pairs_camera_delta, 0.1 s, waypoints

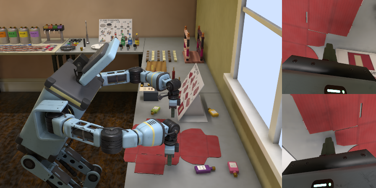R 146 353 1570, 2 91 41, 13 -41 90, 0. L 203 136 1942, 2 91 41, 13 -41 90, 0. Base. Camera 1010, -2 -91 -42

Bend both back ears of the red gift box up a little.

R: position x=+0 y=+8 z=+4 rotation rx=+0.7 ry=-0.2 rz=+0.1 | L: position x=+3 y=+31 z=+19 rotation rx=+0.4 ry=-0.2 rz=+0.0 grip=+1 | base forward=+0 left=+0 turn_left=+0.0
